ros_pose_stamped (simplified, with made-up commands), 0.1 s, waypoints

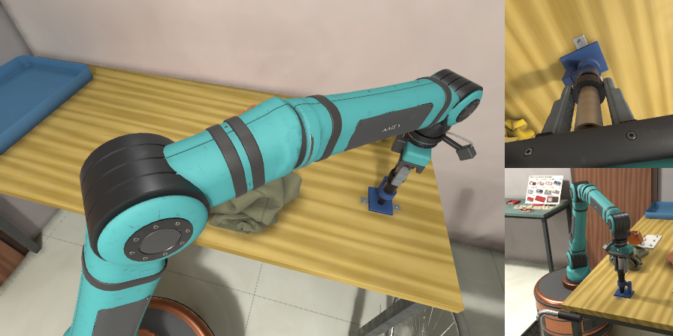R 509 -674 131, 0 0 -100, -94 34 0, 37. Base. Camera 39 -353 653, 66 6 -75, 10 -100 1
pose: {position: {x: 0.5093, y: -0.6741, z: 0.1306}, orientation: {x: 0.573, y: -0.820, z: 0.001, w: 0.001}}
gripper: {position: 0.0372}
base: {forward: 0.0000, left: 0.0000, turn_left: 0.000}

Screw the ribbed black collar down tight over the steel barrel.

pose: {position: {x: 0.5085, y: -0.6745, z: 0.1303}, orientation: {x: 0.337, y: -0.941, z: 0.000, w: 0.001}}
gripper: {position: 0.0312}
base: {forward: 0.0004, left: 0.0002, turn_left: 0.000}
